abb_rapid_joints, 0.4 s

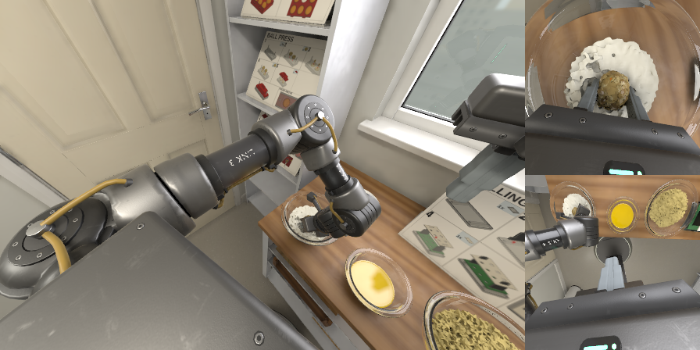R joints 161 10 -122 112 -44 58 -163, 376 -84 471, 0 0 -100, 0 -100 0, 0. L joints 96 -11 -131 98 -71 -11 64, 493 84 35, 31 31 -90, 71 -71 0, 45. Torso joints 726. Base. Head 34 46. Camera 116 44 644, 58 40 -72, 57 -83 0
T_ROB_R: MoveAbsJ [161.1,10.3,-122.1,112.4,-43.6,58.2,-162.9], vmax, fine, tool0;
T_ROB_R: g_MoveTo 0.0;
T_ROB_L: MoveAbsJ [96.0,-11.1,-131.1,97.7,-70.7,-11.4,64.2], vmax, fine, tool0;
T_ROB_L: g_MoveTo 44.7;
Set_torso [726.4];
Set_base [0.0,0.0,0.0];
Set_head [34.4,45.7];

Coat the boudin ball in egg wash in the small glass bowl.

T_ROB_R: MoveAbsJ [160.8,10.4,-122.0,112.8,-43.4,57.6,-162.6], vmax, fine, tool0;
T_ROB_R: g_MoveTo 0.4;
T_ROB_L: MoveAbsJ [93.8,2.2,-122.8,96.8,-62.8,-5.2,48.6], vmax, fine, tool0;
T_ROB_L: g_MoveTo 43.8;
Set_torso [728.9];
Set_head [34.3,45.6];
